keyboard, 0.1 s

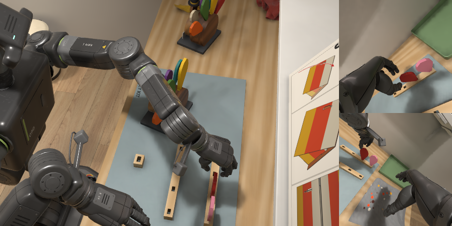R -110 781 324, 0 100 0, 98 0 -19, 96, tips 15 -12 123, 21 106 124, 4 106 125, -13 107 122, -28 104 102. L 129 901 516, 2 99 14, -98 -1 20, 30, tips 15 -25 124, 23 -69 126, 6 -70 126, -10 -40 66, -21 -39 60. Base. Camera 1073, 0 78 62, 100 0 0

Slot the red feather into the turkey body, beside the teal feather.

L> f13 s3
